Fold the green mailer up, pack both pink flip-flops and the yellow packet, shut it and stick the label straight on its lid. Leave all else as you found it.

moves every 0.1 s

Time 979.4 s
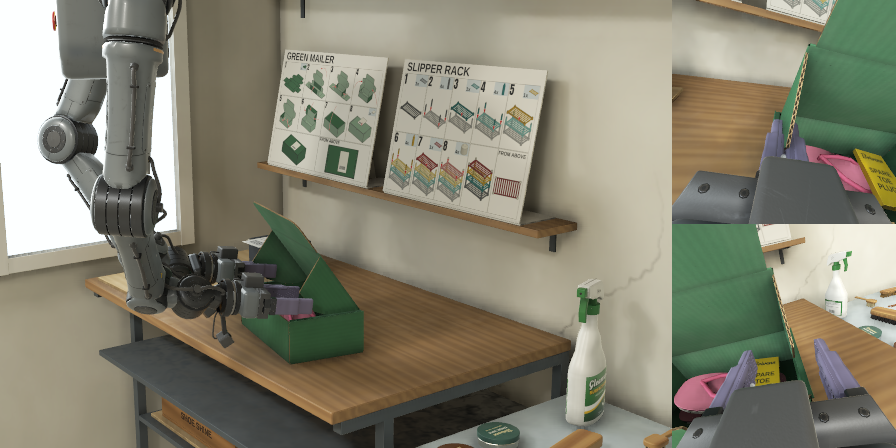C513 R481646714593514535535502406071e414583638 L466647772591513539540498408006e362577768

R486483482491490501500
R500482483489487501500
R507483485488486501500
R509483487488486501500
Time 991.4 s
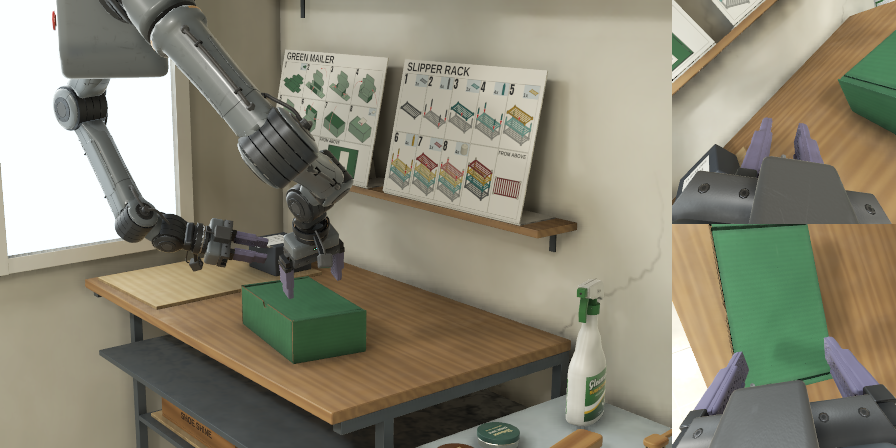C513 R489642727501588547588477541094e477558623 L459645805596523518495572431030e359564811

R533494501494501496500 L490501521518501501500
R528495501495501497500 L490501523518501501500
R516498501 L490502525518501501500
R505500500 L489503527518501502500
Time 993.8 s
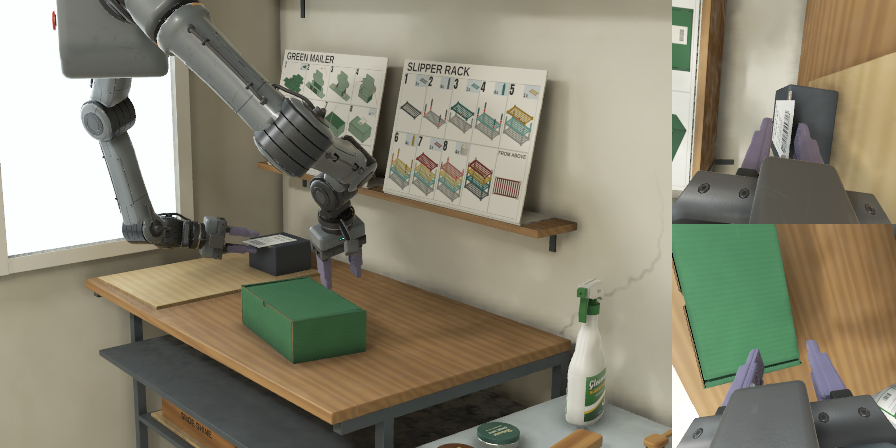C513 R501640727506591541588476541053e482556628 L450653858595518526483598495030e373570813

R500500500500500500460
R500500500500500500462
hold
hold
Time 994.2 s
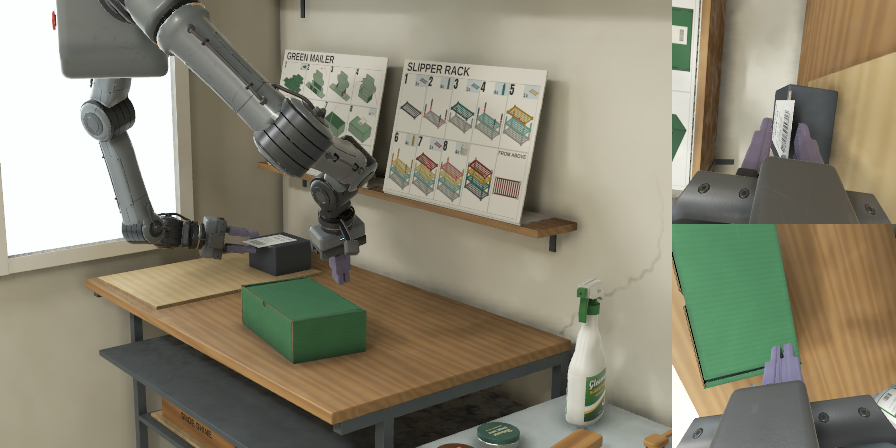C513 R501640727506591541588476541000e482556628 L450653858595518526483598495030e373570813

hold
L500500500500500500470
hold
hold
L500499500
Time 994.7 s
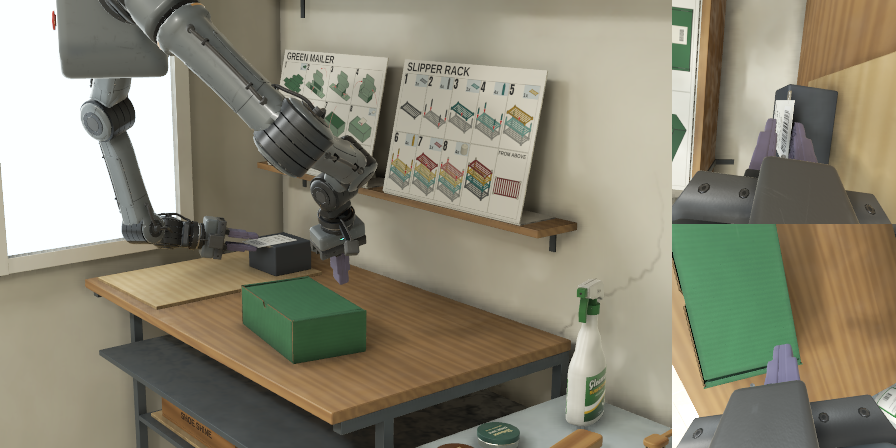C513 R501640727506591541588476541000e482556628 L450653858595518526483598495013e373570813

hold
hold
hold
L500501499
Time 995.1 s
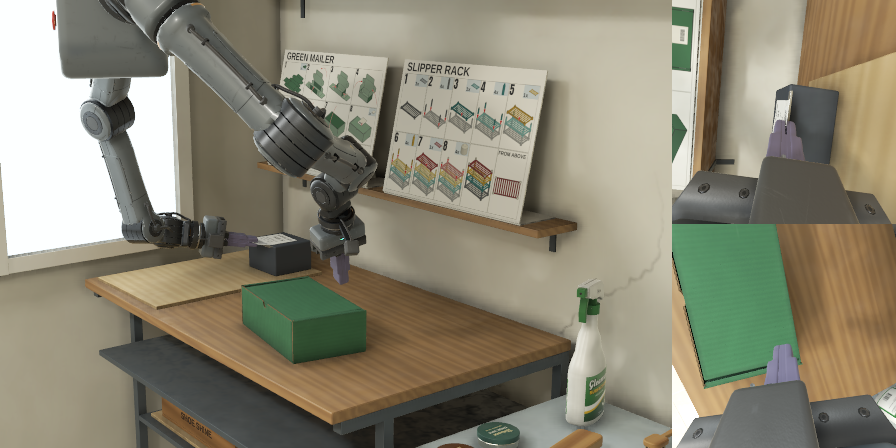C513 R501640727506591541588476541000e482556628 L450653858595518526483598495000e373569813

hold
hold
L500500500
L500497500
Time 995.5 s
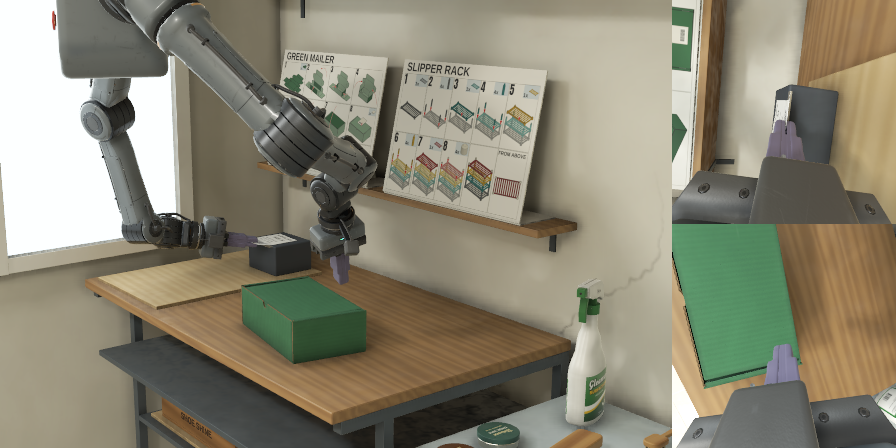C513 R501640727506591541588476541000e482556628 L450653858595517526483598495000e373569813

L500493500
L499489500
L498486499
L496482498e488484518
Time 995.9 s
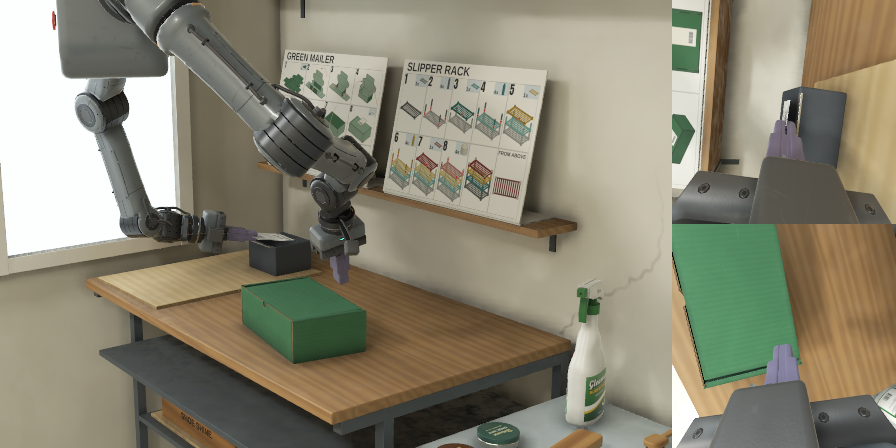C513 R501640727506591541588476541000e482556628 L450649858595518526483598495000e368565817

L494479495
L488476487
L484475476500501499500
L489482463500502498500
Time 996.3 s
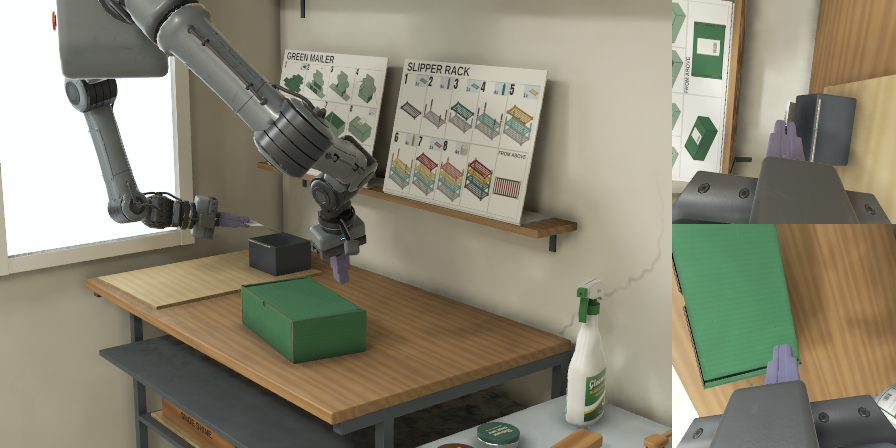C513 R501640728506591541588476541000e482556628 L445638852595518526483598495000e361554825

L499489453500503498500
L507495447499503498500
L509499447499503498500
L510500447499503498500
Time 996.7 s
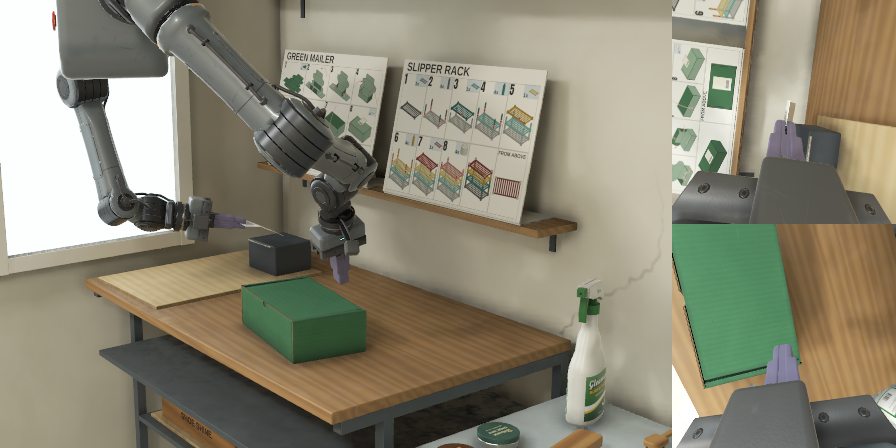C513 R501640728506591541588476541000e482556628 L446636830596516522485599495000e357554823

L511499447499504498500
L511499447500504498500
L511500447500503498500
L513500447499503498500
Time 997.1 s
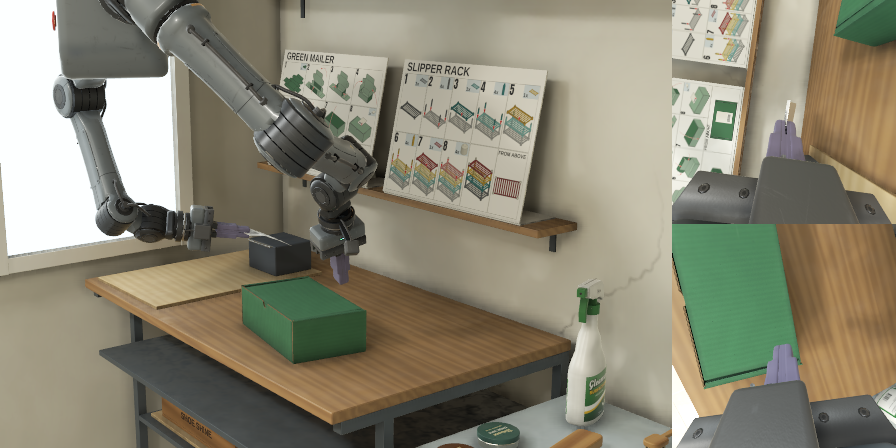C513 R501640728506591541588476541000e482556628 L450635806598513518488599495000e357560816

L514500448500504498500
L515500449e509517481
L516501449500503499500
L518501449500503499500
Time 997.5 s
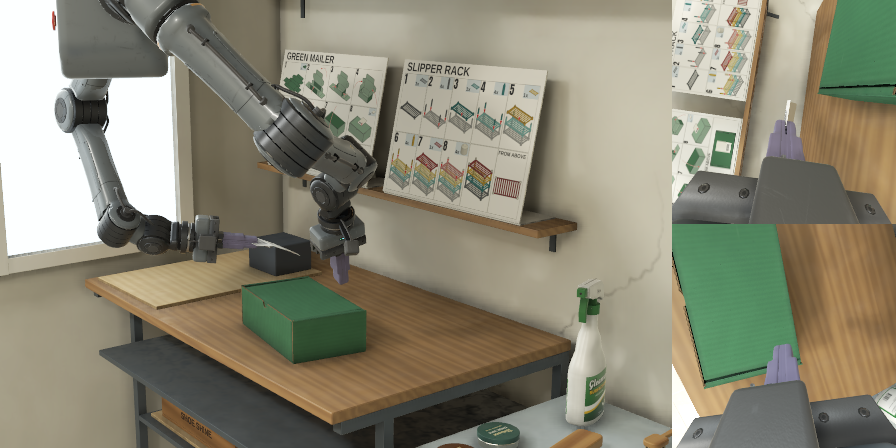C513 R501640727506591541588476541000e482556628 L457635783599511513490599495000e360567807

L519502450501503499500
L520502450
L520501451501502500500
L520501451501503500500
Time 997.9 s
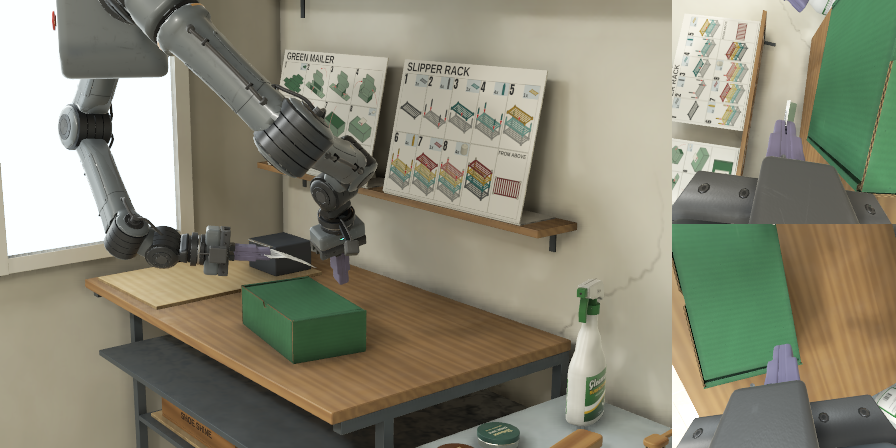C513 R501640727506591541588476541000e482556628 L465636761599510510491600497000e365575794

L520501452501503500500
L519501456501502500500
L517502461501502499500
L512509471
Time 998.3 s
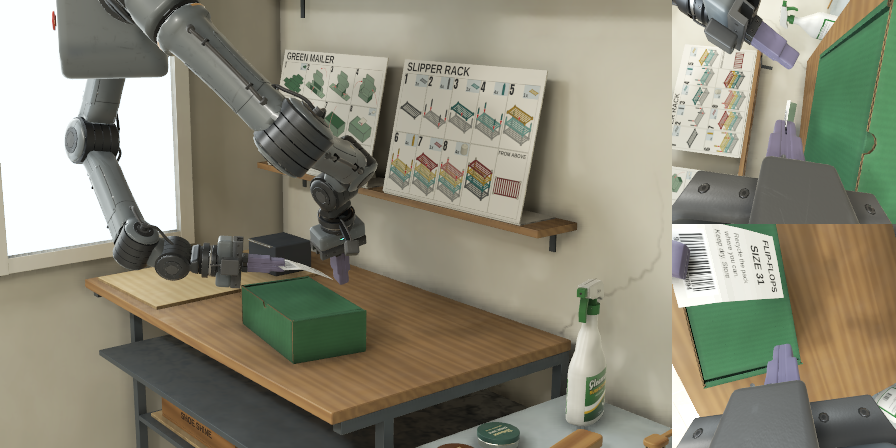C513 R501640727506591541588476541000e482556628 L473636743599509507491600499000e372580781

L507514482
L503510491
hold
L500500501
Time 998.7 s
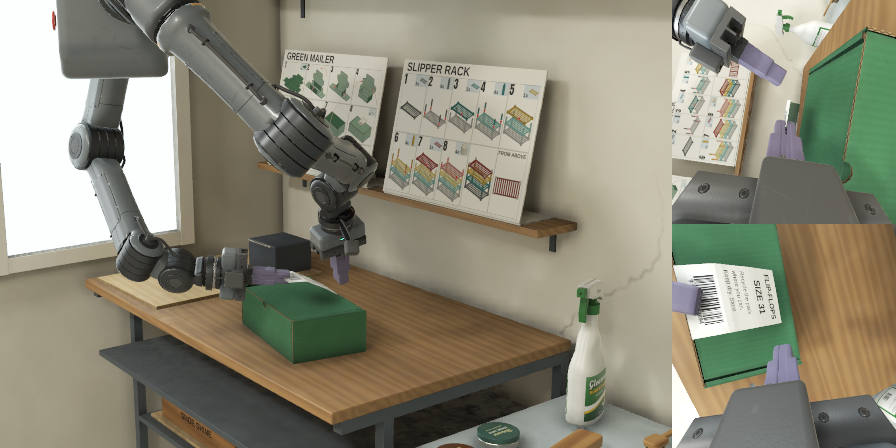C513 R501640727506591541588476541000e482556628 L475641736599508507492600499000e375581774

hold
R499500502 L500501500
R496502514 L500507500
R492504527 L500513500
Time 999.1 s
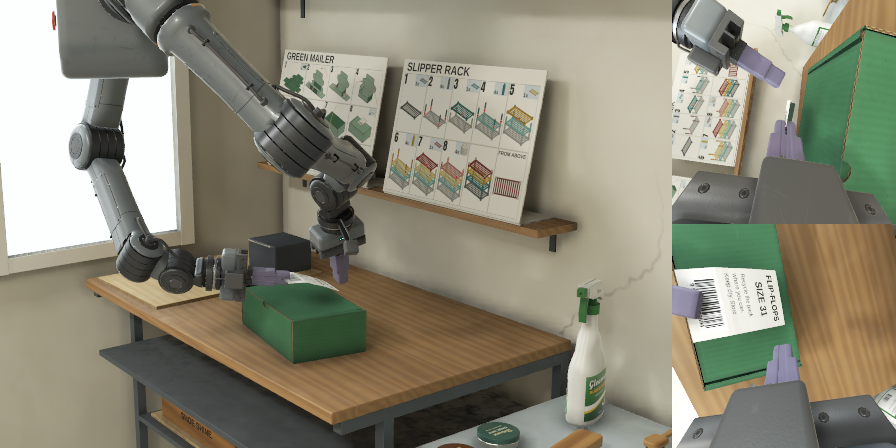C513 R500640728506591541588476541000e482557630 L475641736599508506492600499000e375582773

R489506534 L499515500
R489507534 L498516500
R491512528500499500500 L497516499
R494517521 L496514498
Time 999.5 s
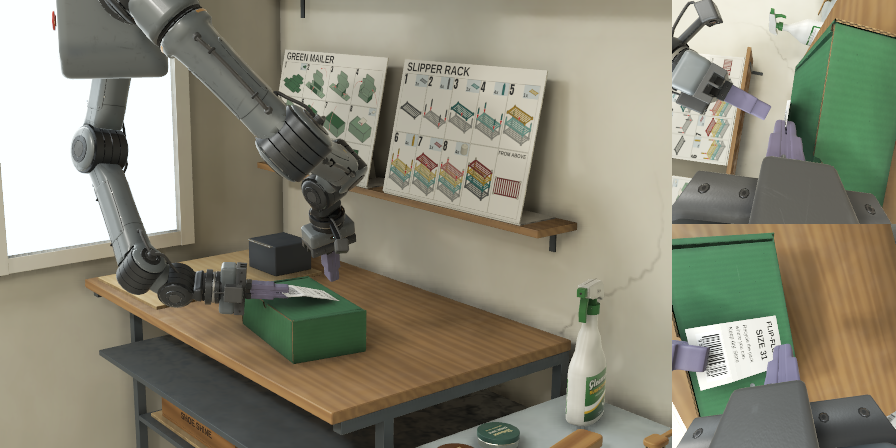C513 R496644744506591541588476542000e481560643 L474649736599508506492600499000e378582767

R496520511 L498509498
R498519505
R500514501
R500509500
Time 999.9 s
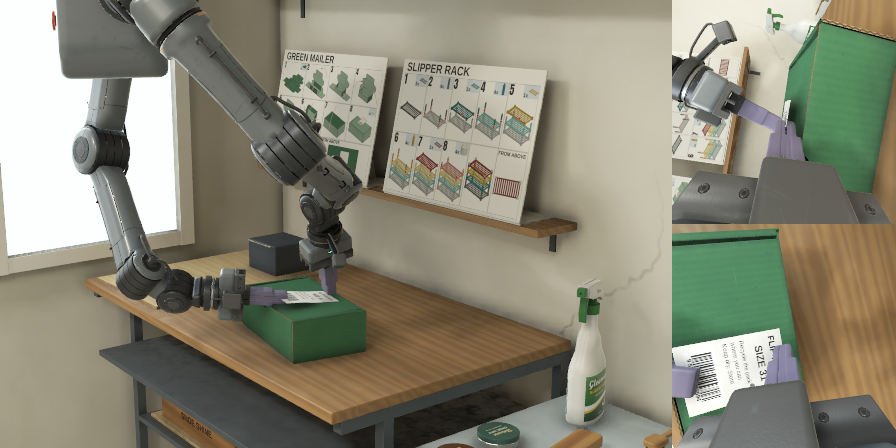C513 R495652747506591541588476542000e479563648 L474651735599508506492600499000e379582765

R500505500
L499500500
hold
hold
L499498500501500500515
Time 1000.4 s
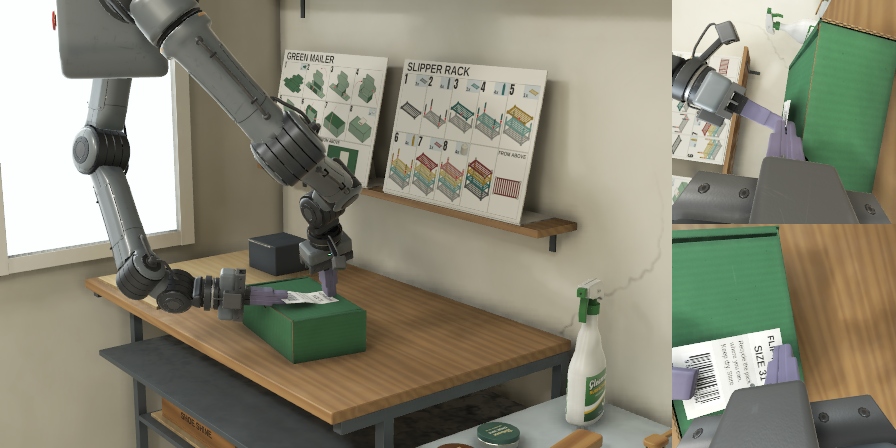C513 R495652747506591541588476542000e479563648 L474651735599508507492600499000e379582765

L499496500
L499496500
L497496499
L489497495
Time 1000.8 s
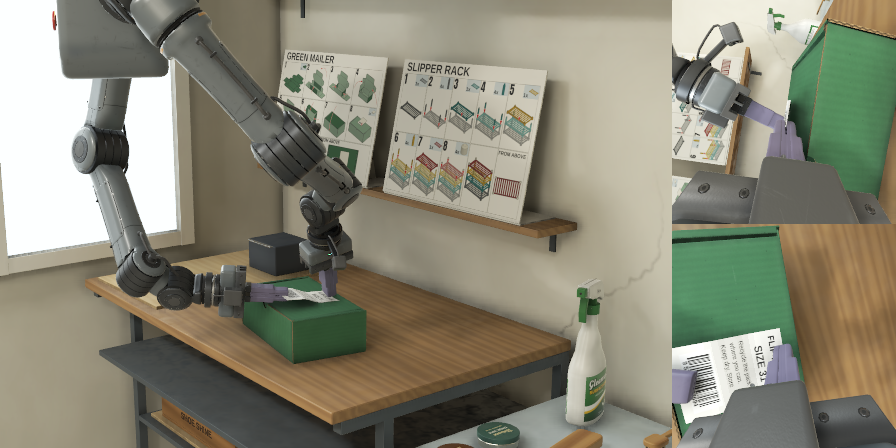C513 R495652747505591541588476542000e479563648 L474649735599508507492600500000e378582767

L480499491
R502504499 L470500485
L469503485
L481515496500500500500
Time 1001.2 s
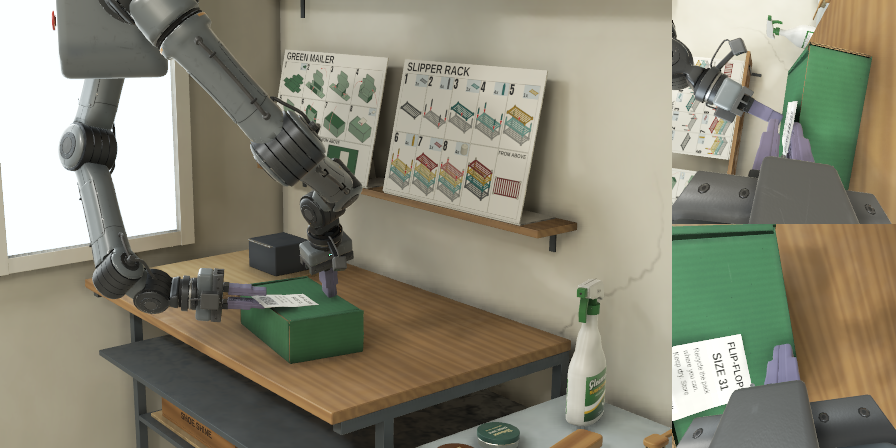C513 R495653747506591541588476542000e479563648 L463650730599508507492600500014e373581763

R498502499 L491527506
R493503497 L494530513
R487503493 L500520514
R479504490e497502488 L502511511500500502497
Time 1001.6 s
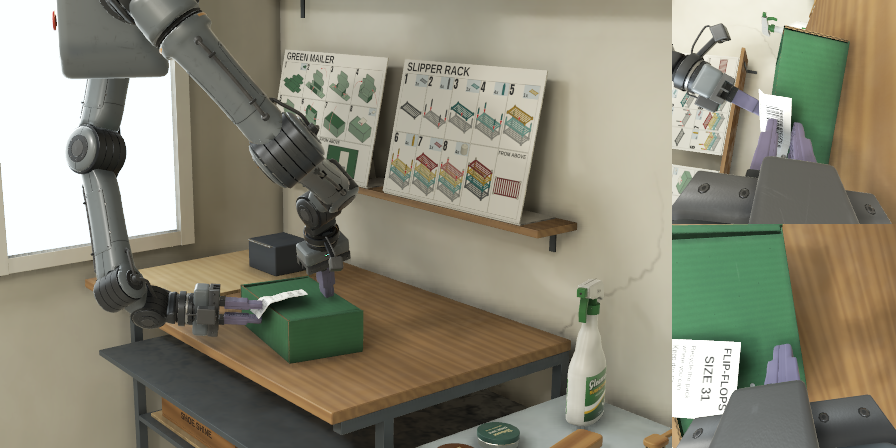C513 R493652746507591541588475541000e478563647 L461658734600507506493600500018e379581755

R474505487
R472505487 L503503504500499502497
R472505486
R471505486
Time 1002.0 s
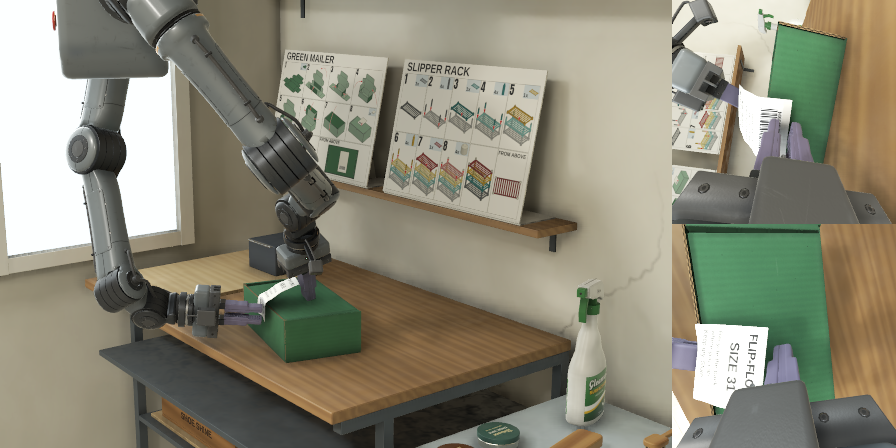C513 R483653742507591541587474541000e476565640 L461660735599509506491600500014e379581756

R472505486 L504499501499500500500
R472504486 L503499500
R475503488
R486498495
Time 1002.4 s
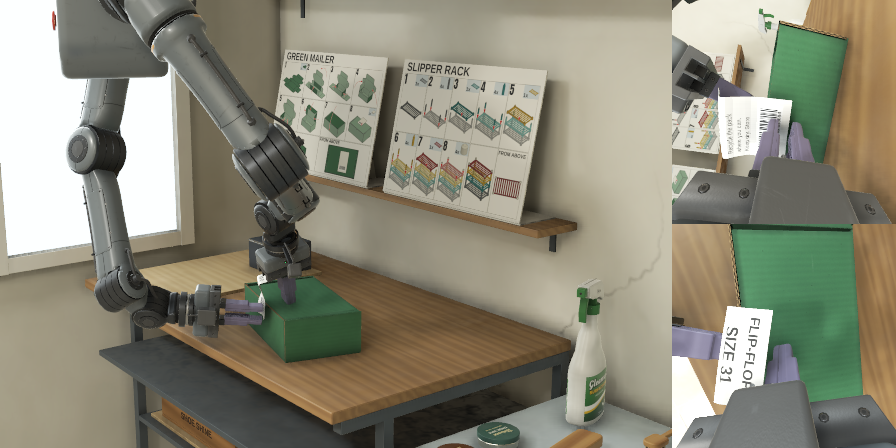C513 R474653737507591541587475542000e473566635 L462659735599509506491600499015e379581756

R500491505
R521488519
R535491527e514493530
R539497532e514493538
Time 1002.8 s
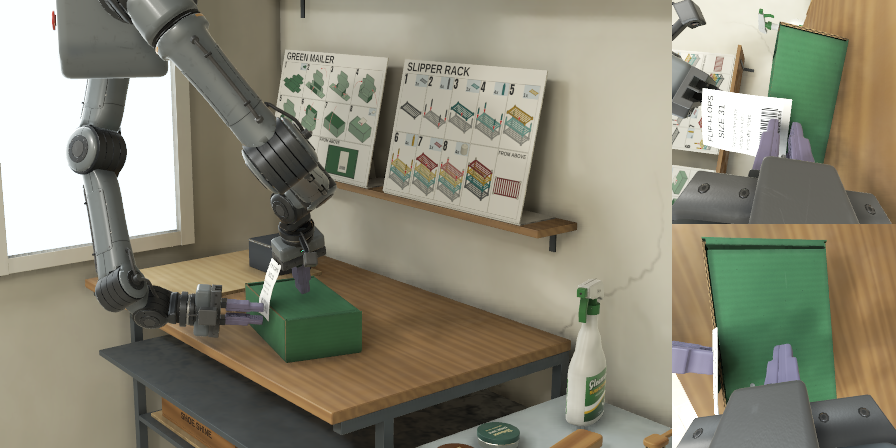C513 R482649744506591541588476542000e476565641 L462659735599509506491600499015e379581756

R537504532e510494540
R524509521
R511509508
R496508497
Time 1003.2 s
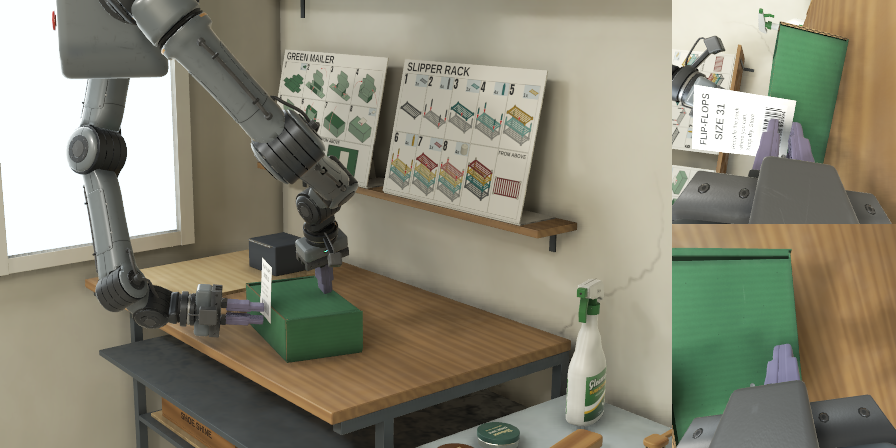C513 R493652753506591541588476542000e479563654 L462659735599509506491600499015e379581756

R485504492
R474505487
R468505484
R465505482
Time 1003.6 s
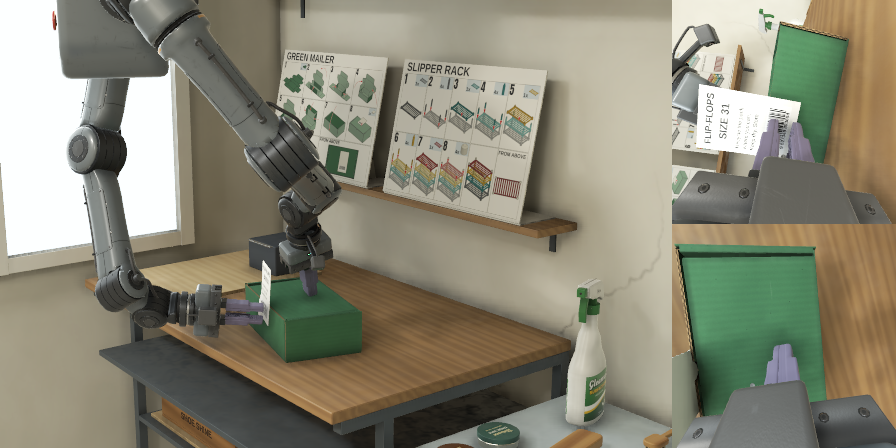C513 R484653749507591541587475541000e476565648 L462659735599509506491600499015e379581756

R464505482
R466505483
R469503484
R484498488
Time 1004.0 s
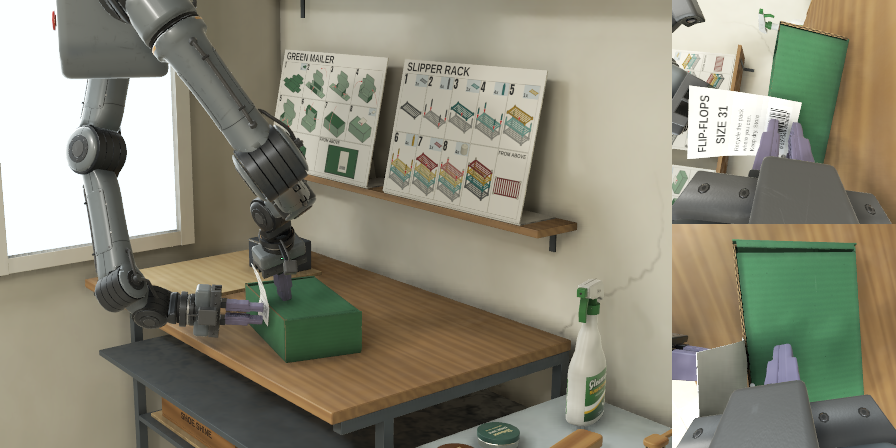C513 R471653743506591541587475542000e472567640 L462659735599509506491600499015e379581756

R504491493
R530488500
R544491502e517488507
R542496502
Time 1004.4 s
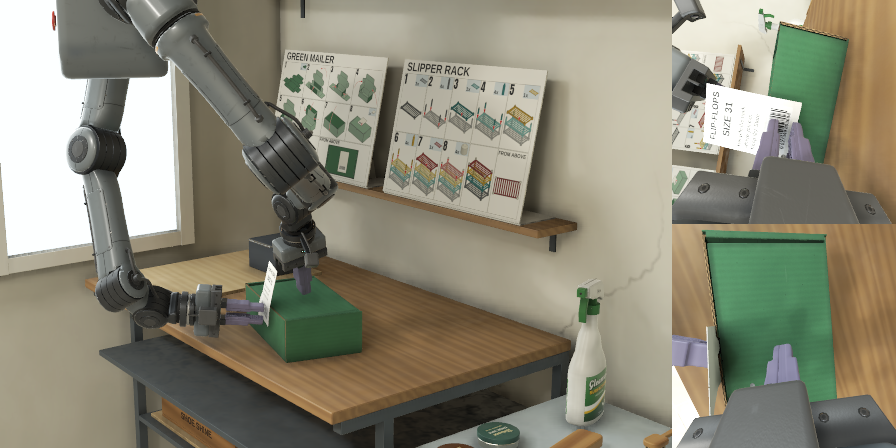C513 R485649742506591541588476542000e477564640 L462659735599509506491600499015e379581756

R533501500
R528504498
R527504499
R520506501
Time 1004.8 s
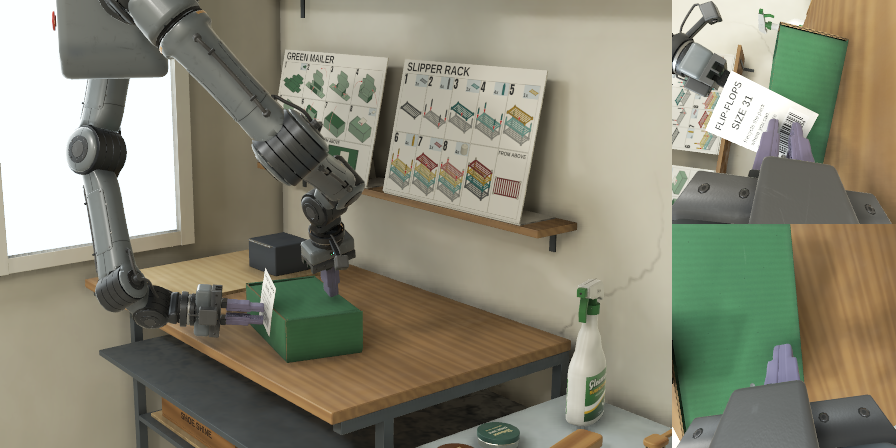C513 R497651742506591541588476542000e480562642 L462659735599509506491600499015e379581756

R509509501
R495508497
R484504493
R473505487
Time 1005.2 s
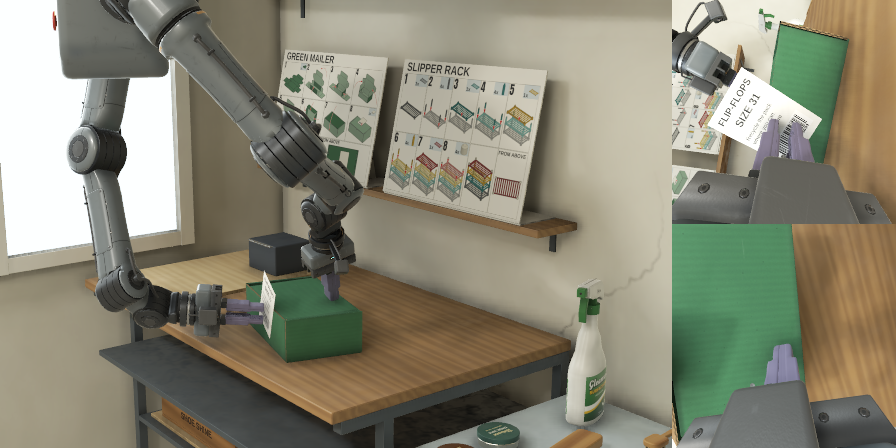C513 R495652740507591541587475541000e479562642 L462659735599509506491600499015e379581756

R468505485
R466505483
R465505483
R465505483e492502483
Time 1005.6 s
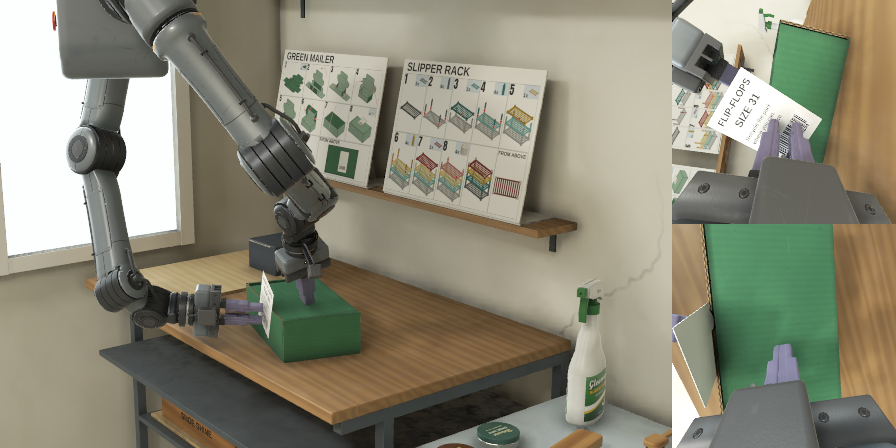C513 R482653734507591541587474541000e475564633 L462659735599509506491600499015e379581756

R468505485
R478504490
hold
L503500500
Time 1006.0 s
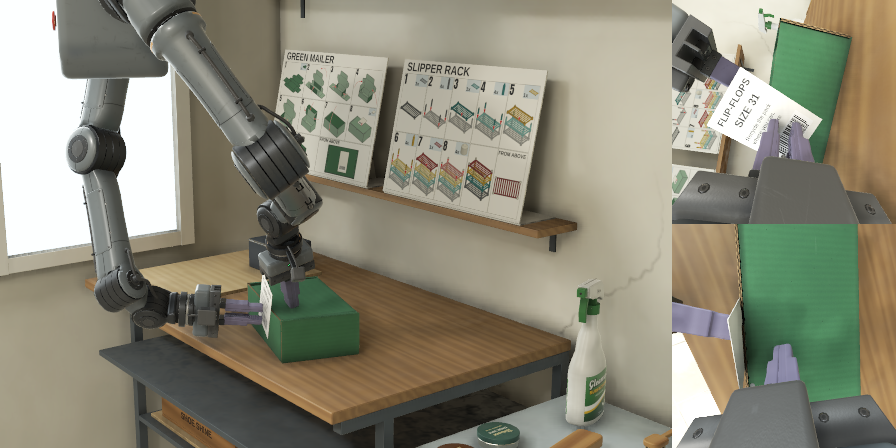C513 R476653732507591541587475542000e473564629 L462659735599509506491600499015e379581756

hold
hold
R496503498
R497498496503500503530
R498490493508500507500
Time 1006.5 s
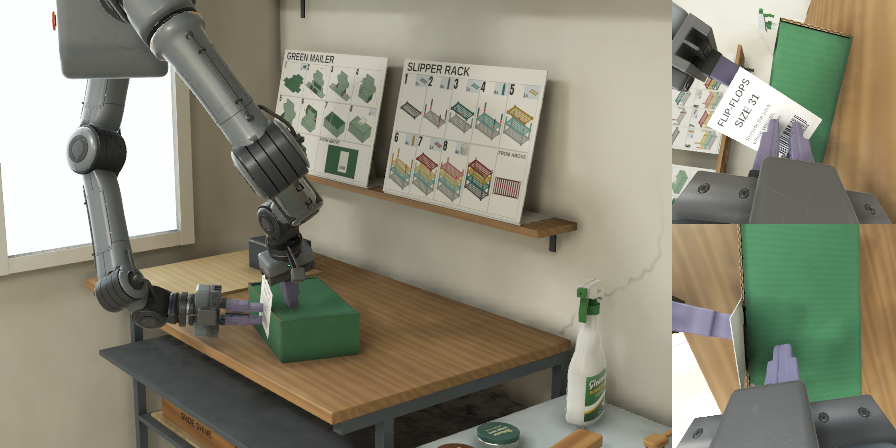C513 R476653731506591542587475541000e473564628 L462659735599509506491600499015e379581756

R502483492512500510500
R504480492514500511500
R502482492514500510500
R498485491514500510500
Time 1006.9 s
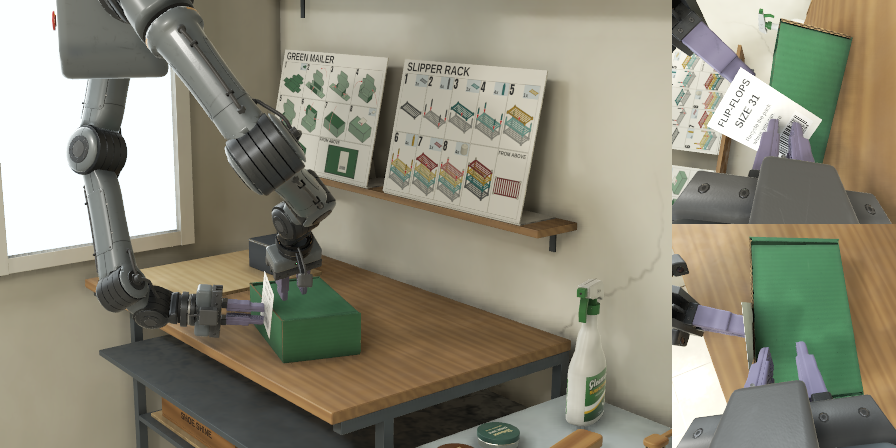C513 R477645727493580560591481537030e472560617 L462659735599509506491600499015e379581756

R496488491515500510500
R494490490515500510500
R493491489514500510500
R493491489514500510500
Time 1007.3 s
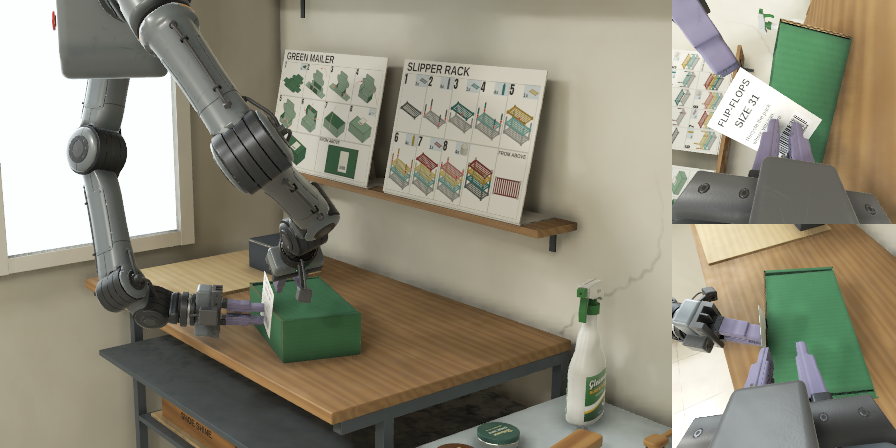C513 R474640723482563576593487533030e467558608 L462659735599509506491600499015e379581756

R493492489514500510500
R492493490514500510500
R492497494514500510500
R491506500513500510500
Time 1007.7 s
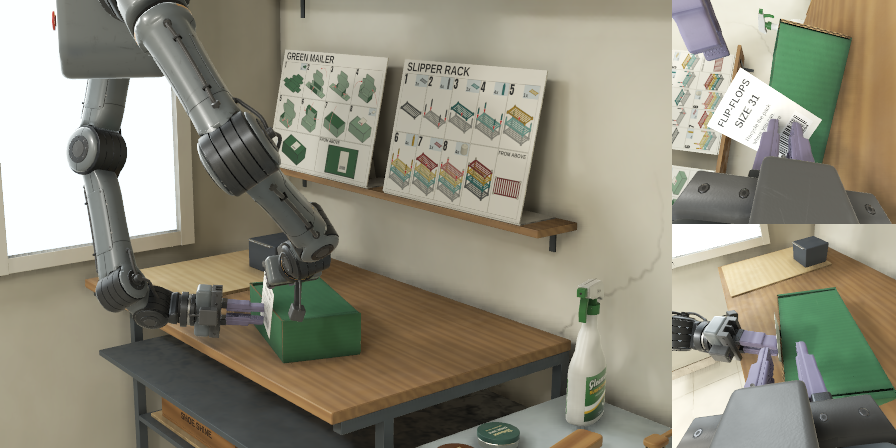C513 R471637719474542587595494531030e463559605 L462659735599509506491600499015e379581756

R491513508512500508500
R490519514510501507500
R491518518507501505500
R491512521
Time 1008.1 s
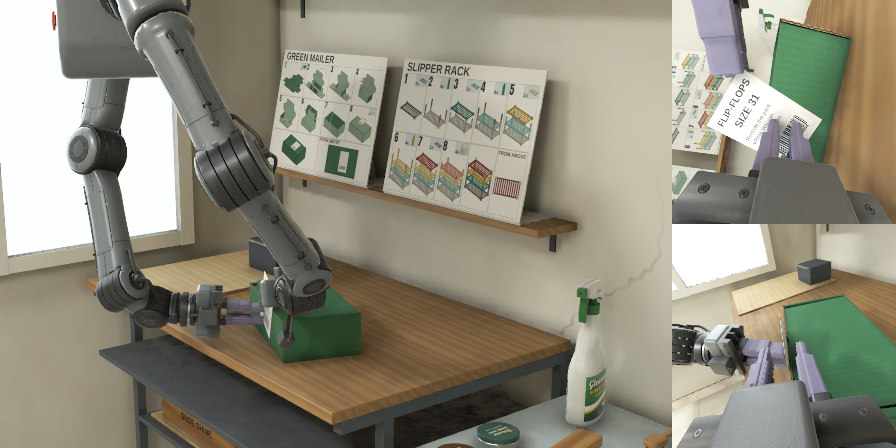C513 R467645724471525592595500530030e461567615 L462659735599509506491600499015e379581756

R495506518501500500500
hold
R500501501
hold
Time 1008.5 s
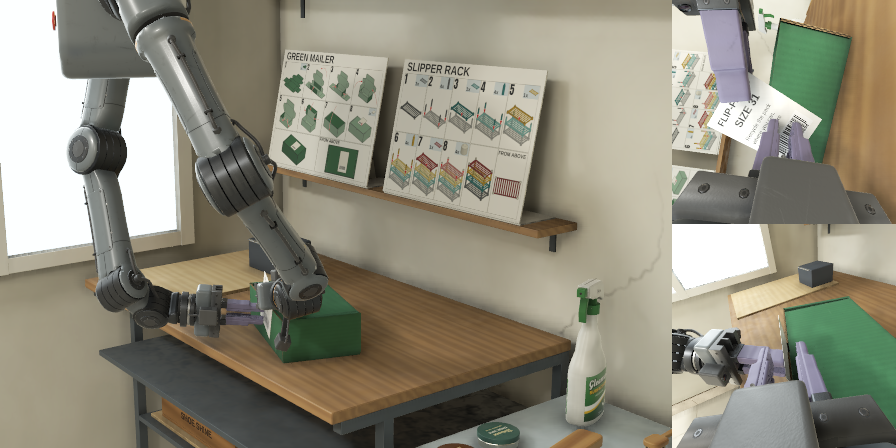C513 R465646729471524593595500530030e460569619 L462659735599509506491600499015e379581756

hold
R500499500500500500470
hold
hold
